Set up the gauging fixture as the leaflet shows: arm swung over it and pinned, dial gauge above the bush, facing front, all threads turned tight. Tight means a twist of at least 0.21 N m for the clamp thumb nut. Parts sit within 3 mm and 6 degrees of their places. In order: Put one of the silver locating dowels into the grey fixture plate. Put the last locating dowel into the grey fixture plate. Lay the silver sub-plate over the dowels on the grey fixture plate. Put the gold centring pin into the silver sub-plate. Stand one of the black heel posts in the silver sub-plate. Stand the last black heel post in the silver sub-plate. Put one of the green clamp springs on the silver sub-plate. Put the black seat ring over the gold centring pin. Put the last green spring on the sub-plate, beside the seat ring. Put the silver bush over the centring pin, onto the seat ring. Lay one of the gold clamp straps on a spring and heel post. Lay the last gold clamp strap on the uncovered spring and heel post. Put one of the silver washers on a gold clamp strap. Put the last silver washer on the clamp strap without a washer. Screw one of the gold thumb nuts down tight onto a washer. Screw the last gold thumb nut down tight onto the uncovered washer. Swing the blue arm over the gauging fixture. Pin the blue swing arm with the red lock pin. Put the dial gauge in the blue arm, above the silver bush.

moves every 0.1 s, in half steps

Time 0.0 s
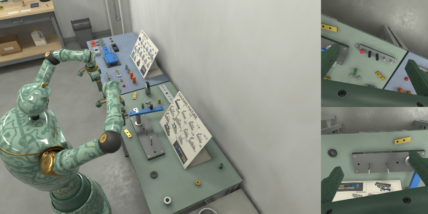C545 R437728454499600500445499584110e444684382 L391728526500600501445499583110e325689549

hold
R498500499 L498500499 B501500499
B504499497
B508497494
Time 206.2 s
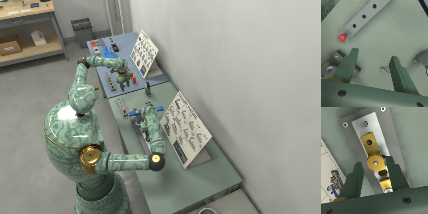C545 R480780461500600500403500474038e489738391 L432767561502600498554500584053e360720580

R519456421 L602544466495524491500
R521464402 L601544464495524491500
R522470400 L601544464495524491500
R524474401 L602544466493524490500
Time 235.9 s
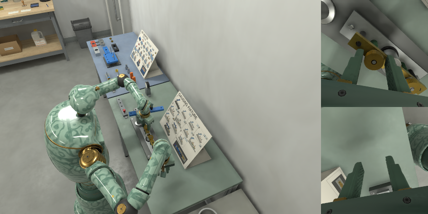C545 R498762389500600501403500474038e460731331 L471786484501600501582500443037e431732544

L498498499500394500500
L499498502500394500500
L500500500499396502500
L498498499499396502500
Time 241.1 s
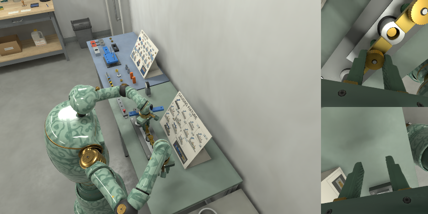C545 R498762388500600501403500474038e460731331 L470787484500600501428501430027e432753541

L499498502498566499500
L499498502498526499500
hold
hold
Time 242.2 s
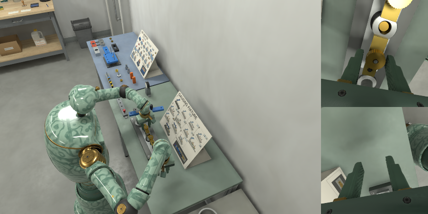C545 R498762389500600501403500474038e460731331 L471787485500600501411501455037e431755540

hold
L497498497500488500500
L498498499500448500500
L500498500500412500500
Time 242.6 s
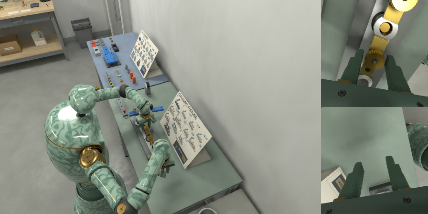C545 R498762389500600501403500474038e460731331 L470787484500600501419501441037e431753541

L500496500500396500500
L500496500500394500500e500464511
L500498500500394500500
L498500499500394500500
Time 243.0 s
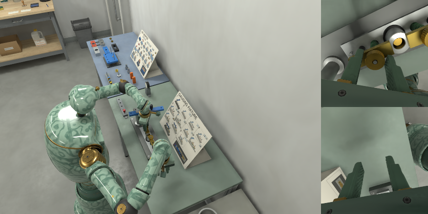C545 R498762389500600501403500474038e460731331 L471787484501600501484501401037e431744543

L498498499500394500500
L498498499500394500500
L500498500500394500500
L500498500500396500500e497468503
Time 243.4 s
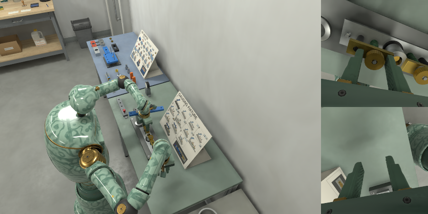C545 R498762389500600501403500474038e460731331 L470787484501600501559501419037e431735544

L500498500500396500500
L498498499500394500500
L498500499500394500500
L498500499497394501500
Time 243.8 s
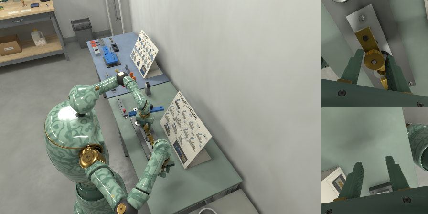C545 R498762389500600500403500474038e460730331 L470787484501600501599499485037e431727544

L500498500497396501500
L499498502500396500500
L498498499502394501500
L498498499499394502500
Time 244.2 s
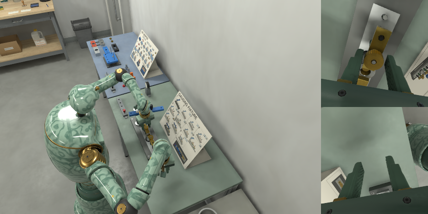C545 R498762389500600500403500474038e460730331 L470787484501600501581499559037e430719542

L500498500500394500500
L497500501500394500500
L498500499500394500500
L498498499500396500500
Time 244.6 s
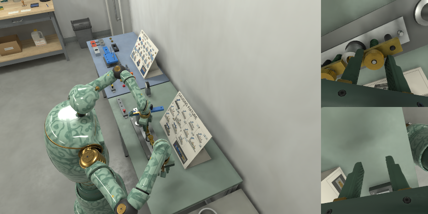C545 R498762389500600500403500474038e460730331 L470787484501600501515499599037e429710538

L500498500500396500500
L500498500498394499500
L498498499498394499500
L498498499500396500500
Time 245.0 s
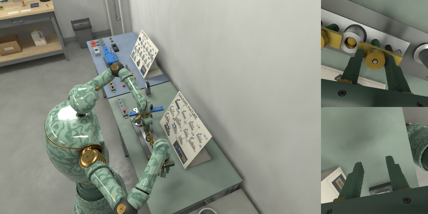C545 R498762389500600500403500474038e460730331 L470787484501600501441500581037e427701533

L500500500500396500500e495478481
L500500500500408500500
L497500501499446502500
hold
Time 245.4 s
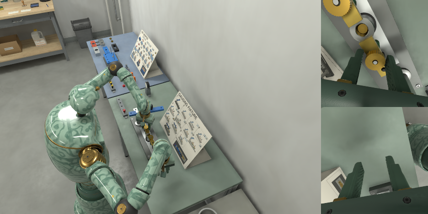C545 R498762389500600501403500474038e460731331 L470787484500600501405500531037e427697529

hold
L500498500501502498463
hold
hold
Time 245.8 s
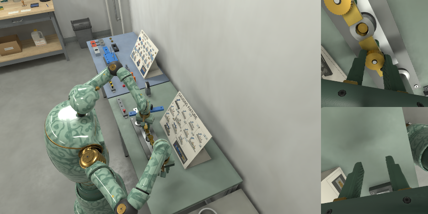C545 R498762389500600501403500474038e460731331 L470787484500600501405500531027e426697529

hold
L500498500500512500500
L500498500500552500500
L500498500500588500500
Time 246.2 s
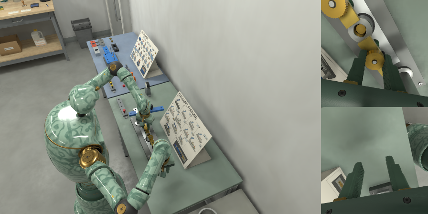C545 R498762389500600501403500474038e460731331 L470787484500600501411500545027e427699531

L500498500500604500500
L500498500498606499500
L500498500500606500500
L500498500500606500500
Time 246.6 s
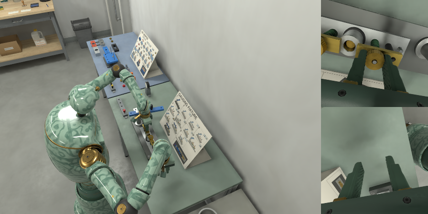C545 R498762389500600501403500474038e460731331 L470787484500600501469499595027e429708537

L500498500500604500500
L500498500500604500500
L500498500500606500500
L500498500500606500500
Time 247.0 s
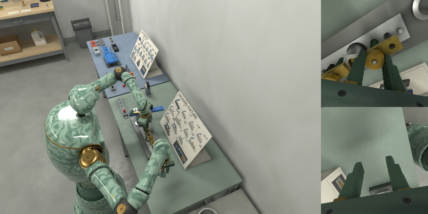C545 R498762389500600501403500474038e460731331 L470787484501600501545499589027e430717541

L499498502500604500500
L499498502500606500500
L499498502500606500500
L499498502500604500500
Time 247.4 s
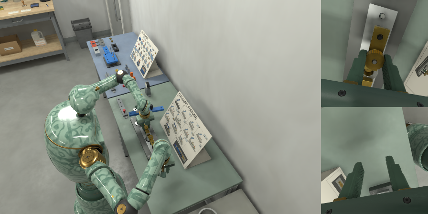C545 R498762388500600501403500474038e460731331 L470787484501600501595499532027e431725543

L499498502500606500500
L499498502500606500500
L499498502500604500500
L501498503498606499500
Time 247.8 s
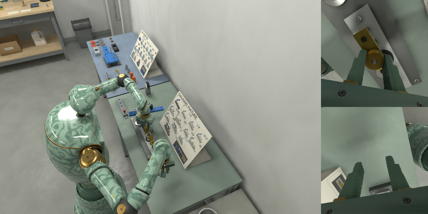C545 R498762388500600501403500474038e460731331 L470787484501600501590500456027e431733544

L501498503498606499500
L501498503500604500500
L501498503501604498500
L501498503499606497500
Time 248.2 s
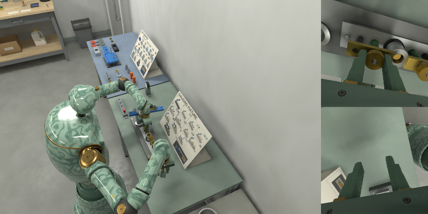C545 R498762388500600501403500474038e460731331 L470787484500600501542501409027e431741544

L501498503499608497500e499546493
L501498503499608497500
L501498503499606497500
L501498503498592499500
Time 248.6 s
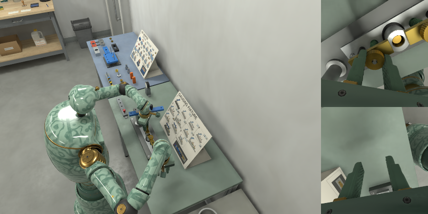C545 R498762388500600501403500474038e460730331 L470787484500600501457501410027e431750542

L501498503498556499500
hold
hold
L499500502500500500500
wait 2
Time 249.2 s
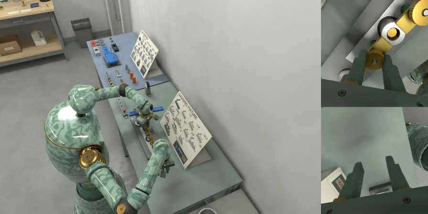C545 R498762388500600501403500474038e460730331 L470787484500600500437501422027e431752541

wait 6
L500498500500500500511
L499498502
L499498502500502500500
L498498499
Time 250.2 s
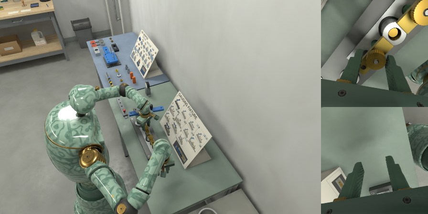C545 R498762389500600500403500474038e460731331 L471787485501600501436501423038e431752542

hold
hold
hold
hold
L498478499500486500500
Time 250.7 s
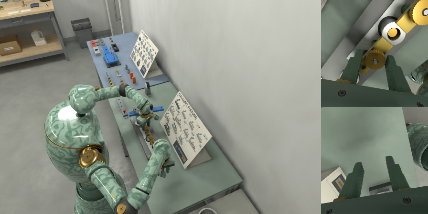C545 R498762389500600501403500474038e460731331 L470787484501600501436501423038e431752541

L498456499500472500500
L500454500500454500500
L500462500499438502505
L500466500501430503500
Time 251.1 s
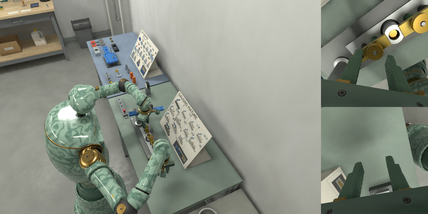C545 R498762389500600501403500474038e460731331 L470778484500600500464500407040e432741543

L498466499502428501500
L498468499500428500500
L499472502500428500500
L500476504499428502500e496460500
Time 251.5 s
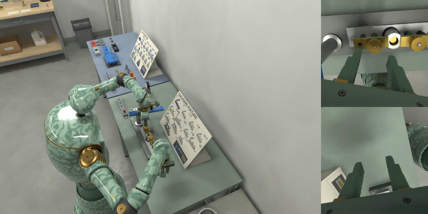C545 R498762389500600501403500474038e460731331 L470772484500600501517501401043e431728543

L499478506499428502500
L500480509500430500500
L502478510500430500500
L503480512502428501500
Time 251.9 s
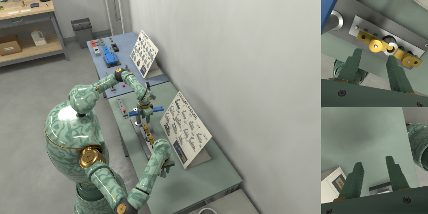C545 R498762389500600501403500474038e460731331 L471768486500600500565500424043e429720544

L504482517501428503500
L505482519499428502500
L506482522500430500500
L505484524500430500500
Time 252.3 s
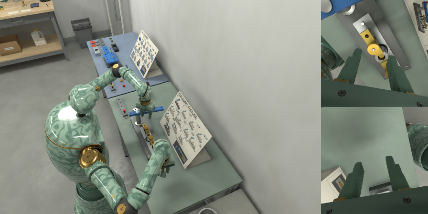C545 R498762389500600501403500474038e460731331 L472764490500600500595500468043e426712545

L506484527502428501500
L507486529502428501500
L508486532500428500500
L509486534500430500500
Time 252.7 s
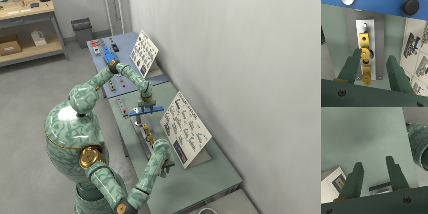C545 R498762389500600501403500474038e460731331 L474761496500600500598500521043e422705546

L510486537500430500500
L510488542502428501500
L511488544500428500500
L511490544500430500500
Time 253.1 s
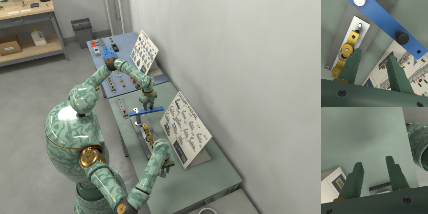C545 R498762389500600501403500474038e460731331 L476758505500600500573500568043e417700547

L509492539500430500500
L509494534502428501500
L507494529502428501500
L507498525500428500500e496492500
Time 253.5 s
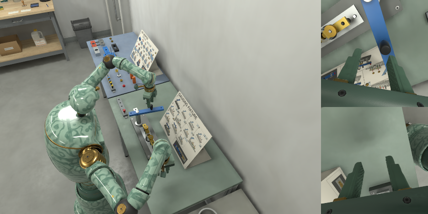C545 R498762389500600501403500474038e460731331 L478757513500600500528500596043e415696547

L504500521500430500500e499504506
L503502519500430500500e502506505
L502504514500428500500e501508507
L503506508500428500500e501510507
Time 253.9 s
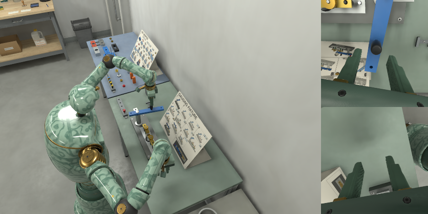C545 R498762389500600501403500474038e460730331 L479758517500600500476500597043e414697548

L500508504499434502500e503508503
L499506502499458502500e503502499
hold
hold
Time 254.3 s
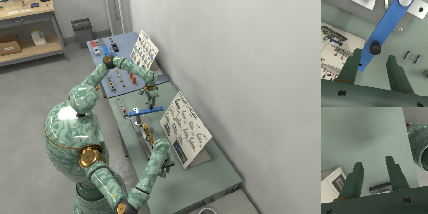C545 R498762389500600501403500474038e460731331 L479759517499600500446500584043e415698548

hold
L497520501
L496540500
L496544498
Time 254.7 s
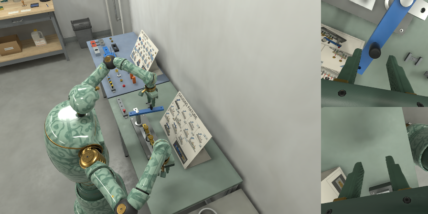C545 R498762389500600501403500474038e460731331 L479763517500600500447500585043e415699549

L498534499
L498528499
L498522499
L498512499
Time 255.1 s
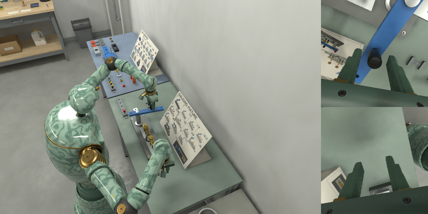C545 R498762389500600501403500474038e460731331 L479770517499600500447500585043e416702550

hold
hold
L500500500501500498460
L500500500501500498460
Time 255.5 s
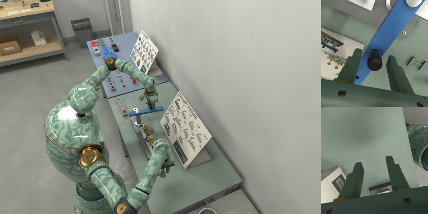C545 R498762389500600501403500474038e460731331 L479771517500600500447500585029e416703551

L497500501500500500460
L498498499500500500479
hold
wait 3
L500498491500510500500
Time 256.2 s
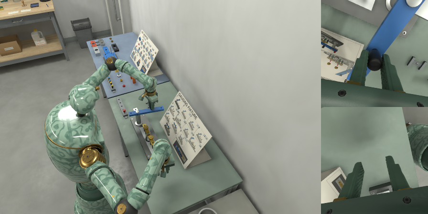C545 R498762389500600501403500474038e460731331 L479771517500600500447500585022e416703551

L501498483500520500500
L500498476500530500500
L499498471500534500500
L498498469500536500500
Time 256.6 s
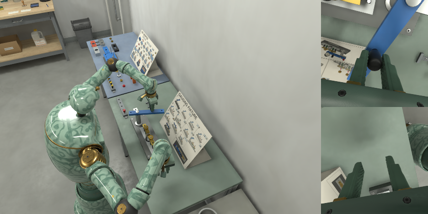C545 R498762389500600500403500474038e460731331 L479771513500600500464500593022e419704549

L497498468500536500500
L493498466498536499500
L490498467498536499500
L490498469498534499500
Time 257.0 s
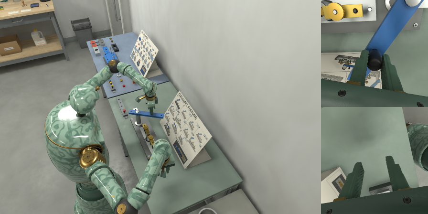C545 R498762389500600501403500474038e460731331 L479771506500600501491499600022e421706547

L487498470498534499500
L484498471500534500500
L482498470500534500500
L480498471499536502500
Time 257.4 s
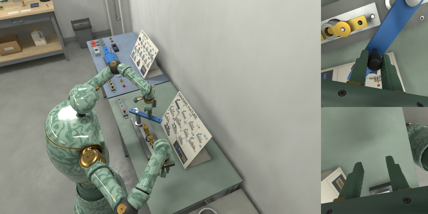C545 R498762389500600501403500474038e460731331 L477771500500600501517499599022e422707546

L477498472497536501500
L476498476497534501500
L475498478499534502500
L472498479499534502500
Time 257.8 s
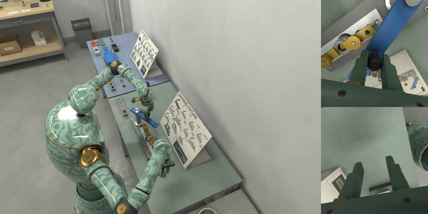C545 R498762388500600501403500474038e460731331 L473771494501600501543499590022e423709546

L471498481499534502500
L470498483499534502500
L470498484499534502500
L473498488499528502500
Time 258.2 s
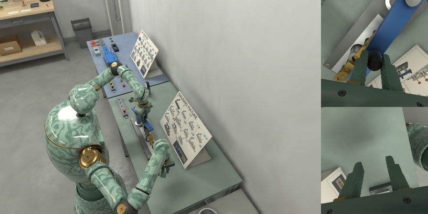C545 R498762388500600501403500474038e460731331 L468771490501600500565499576022e424710547

L479498493499520502500
L482498496499514502500
L486498498499510502500
L486498498499508502500
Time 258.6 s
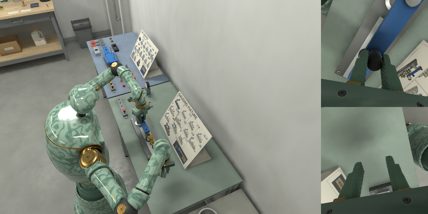C545 R498762388500600501403500474038e460731331 L465771488501600500574499567022e424711548

L487498499499508502500
hold
hold
L489498500
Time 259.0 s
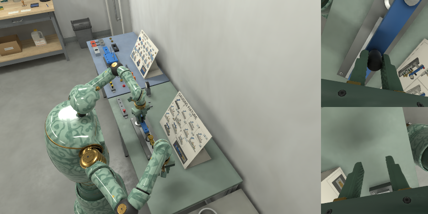C545 R498762389499600501403500474038e460731331 L464771488501600500577499564022e423711548

hold
L496498500500500500500
hold
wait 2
L498498499
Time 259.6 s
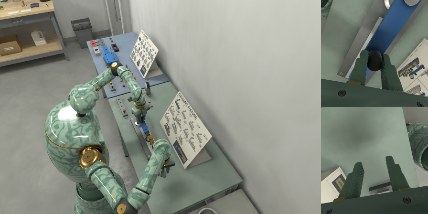C545 R498762389500600501403500474038e460731331 L464771488501600500577499564022e423711548

hold
hold
hold
L498498499500500500521
L496498500
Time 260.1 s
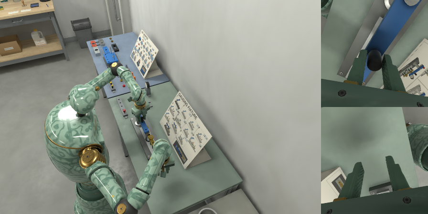C545 R498762389500600501403500474038e460731331 L464771488501600500577499564041e424711548

L491498500499500502500
L491498500
hold
hold
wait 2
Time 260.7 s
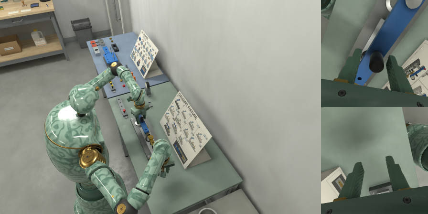C545 R498762389500600501403500474038e460731331 L463771488500600500577500564043e423711548

L498472499
L496448505
L479452528
L460472552
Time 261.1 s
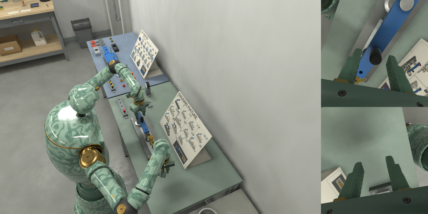C545 R498762388500600501403500474038e460731331 L461763490500600500577500564043e420707550

L446496572
L440514583
L436522586
L433524587
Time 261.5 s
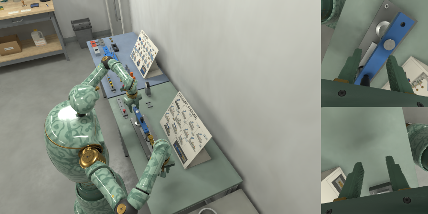C545 R498762389500600501403500474038e460731331 L451764505501600499577500564043e405709564

L433524587502500501500
L435526587
L437530584
L438536582
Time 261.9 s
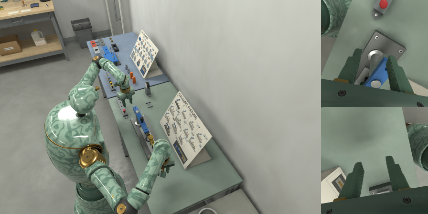C545 R498762389500600501403500474038e460731331 L436770525501600499577500564043e385717576

L444554574
L453572562
L468590543
L481592524
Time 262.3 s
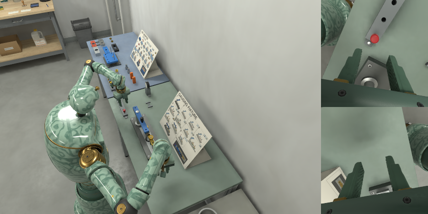C545 R497762389500600501403500474038e460731331 L426785538500600499577500564043e368729581

L492560509
L497520503
hold
hold
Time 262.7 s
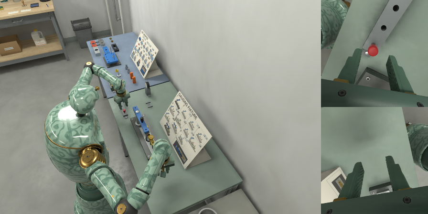C545 R498762389500600501403500474038e460731331 L425792539500600500577500564043e367733581

L499518497
L498536495
L498536495
L499526497
